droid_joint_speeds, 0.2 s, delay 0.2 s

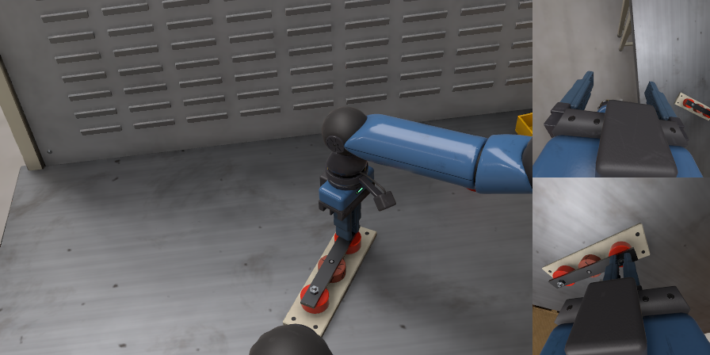R joints -12 42 44 0 -86 9, 650 -94 60, 0 0 -100, 5 -100 0, 12. L joints 28 8 137 0 -115 5, 444 408 284, 45 24 -86, 53 -85 4, 94. Torso joints 785. Base. Camera 103 570 1002, 54 -49 -68, -72 -69 -9

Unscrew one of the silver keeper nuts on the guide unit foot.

[0.00, 0.00, 0.00, 0.00, 0.00, -2.13, 1.00, 0.00, 0.00, 0.00, 0.00, 0.00, 0.00, 0.00, 0.000, 0.000, 0.000, 0.00]
